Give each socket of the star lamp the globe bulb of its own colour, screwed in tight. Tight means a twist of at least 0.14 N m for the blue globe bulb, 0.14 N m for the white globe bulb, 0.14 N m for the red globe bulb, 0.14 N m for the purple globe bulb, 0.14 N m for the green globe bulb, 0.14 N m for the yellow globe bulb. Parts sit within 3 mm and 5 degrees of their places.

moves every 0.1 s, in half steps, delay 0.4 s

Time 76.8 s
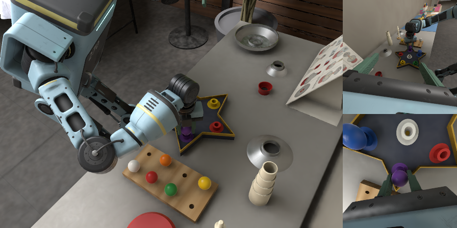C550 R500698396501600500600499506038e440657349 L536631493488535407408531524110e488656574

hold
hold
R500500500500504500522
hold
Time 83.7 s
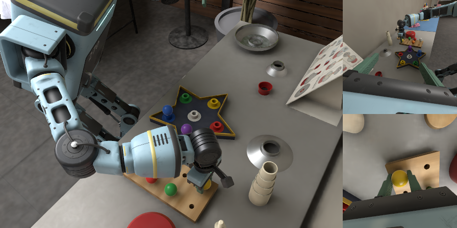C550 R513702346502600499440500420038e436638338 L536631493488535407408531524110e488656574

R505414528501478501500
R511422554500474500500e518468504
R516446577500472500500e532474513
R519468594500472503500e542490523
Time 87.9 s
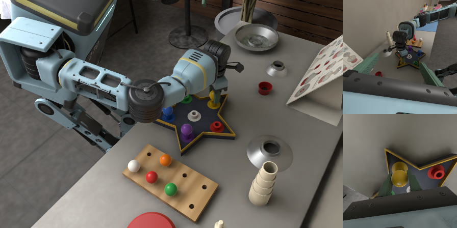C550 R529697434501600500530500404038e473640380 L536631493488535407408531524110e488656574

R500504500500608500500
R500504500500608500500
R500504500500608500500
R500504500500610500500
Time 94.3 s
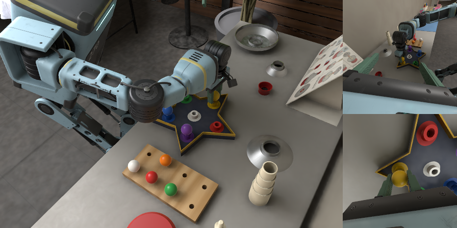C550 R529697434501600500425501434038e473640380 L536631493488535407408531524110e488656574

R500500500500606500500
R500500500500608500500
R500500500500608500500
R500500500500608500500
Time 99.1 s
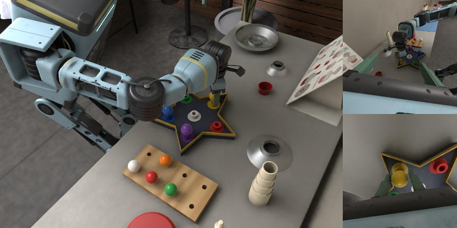C550 R529697434500600500516500401048e474637380 L536631493488535407408531524110e488656574

R500502500500606500493
R500502500500606500504
R500502500500606500500
R500502500500608500500e496518504
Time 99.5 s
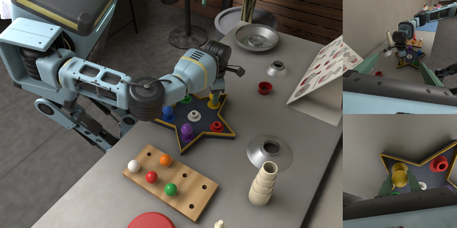C550 R529697434501600500496500400038e474638380 L536631493488535407408531524110e488656574

R500502500500608500500
R500502500500608500500
R500502500500606500500
R500502500500606500500
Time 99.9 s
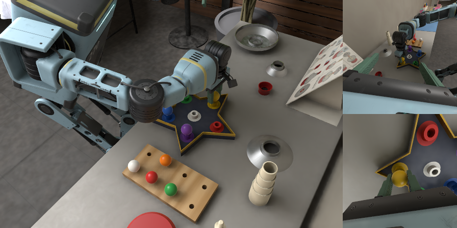C550 R529697434501600500425501434038e473640380 L536631493488535407408531524110e488656574

R500502500500606500500
R500502500500606500500
R500502500500608500500
R500502500499608501500
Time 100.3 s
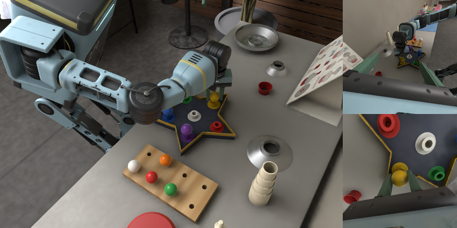C550 R529697434501600501401501510038e472643381 L536631493488535407408531524110e488656574

R500502500500606500500
R500502500500606500500
R500502500500608500500
R500502500500608500500
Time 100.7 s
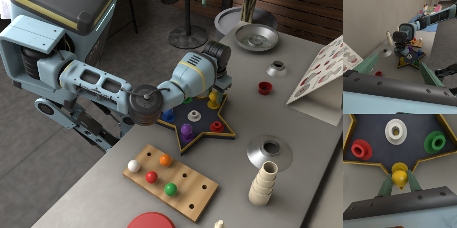C550 R529697434501600500439500580038e472646381 L536631493488535407408531524110e488656574

R500502500500606500500
R500502500500606500500
R500502500500608500500
R500502500500602500500
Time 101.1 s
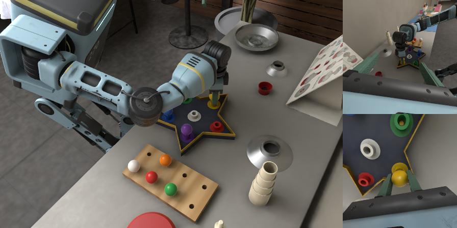C550 R529697434501600500517500599038e471649383 L536631493488535407408531524110e488656574

R500502500500584500500
R500502500500560500500
R500502500500532500500
hold
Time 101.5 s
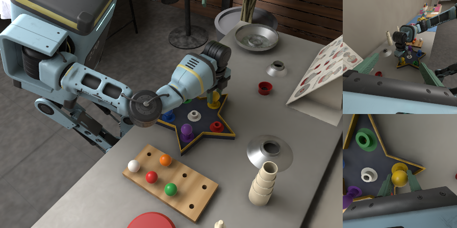C550 R529698434501600500583499555038e470653384 L536631493488535407408531524110e488656574

hold
R500502500501478501510
R500502500501450501500
R500502500500422500500
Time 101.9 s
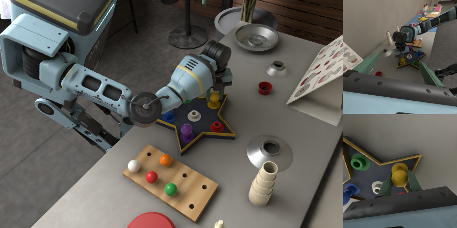C550 R529698434501600500599499512038e469655386 L536631493488535407408531524110e488656574

R500500500499402499500
R500498500500396500500
R500498500500394500500
R500500500501392499500
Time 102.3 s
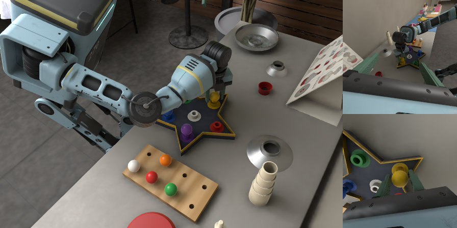C550 R529698434500600501596500528048e470654385 L536631493488535407408531524110e488656574

R500500500503392500500
R500500500500394500500
R501500499500394500500
R500500500500394500500
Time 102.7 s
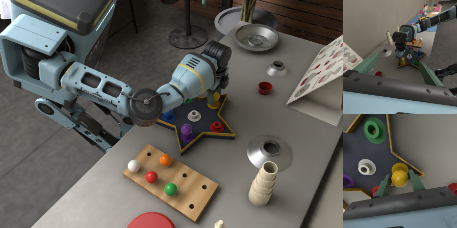C550 R529698434501600500549500587048e471650383 L536631493488535407408531524110e488656574

R500500500500394500500e501492496
R500500500500392500500
R500500500500392500500
R500498500500394500500
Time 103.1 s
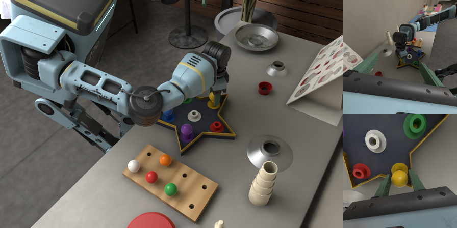C550 R529698434500600500470500595048e472647382 L536631493488535407408531524110e488656574

R500500500501394501500
R500500500501392501500
R500500500501394499500
R500500500501394499500
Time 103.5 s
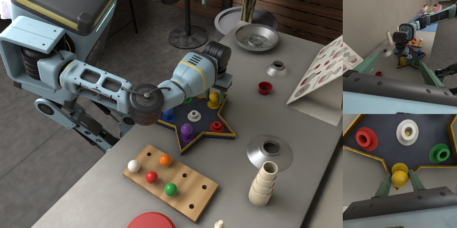C550 R529698434501600500410501543048e472644381 L536631493488535407408531524110e488656574

R500500500500392500500
R500498500500394500500
R500498500500394500500
R500500500500392500500
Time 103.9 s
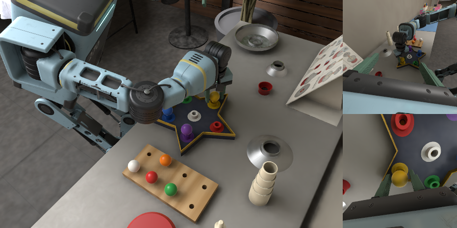C550 R529698434501600501407501464048e473641380 L536631493488535407408531524110e488656574

R500500500500398500500
R500500500500416500500
R500500500500444500484
R500500500500490500500
